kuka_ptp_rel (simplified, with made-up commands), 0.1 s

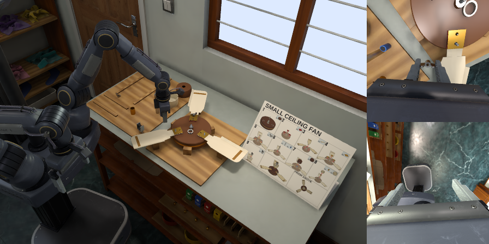R joints -4 7 15 90 -21 90 20, 395 -207 400, 0 0 -100, 0 -100 0, 110. L joints -3 30 -38 105 0 41 5, 406 392 125, -1 0 -100, 55 -83 0, 32. Torso joints 577. Base. Camera 948 -627 1201, -29 66 -69, 92 39 -1

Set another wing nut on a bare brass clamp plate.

L: PTP_REL {A1 -1.10, A2 1.47, A3 -1.23, A4 -1.69, A5 1.85, A6 0.69, A7 5.80}
L: GRIP(0.0)
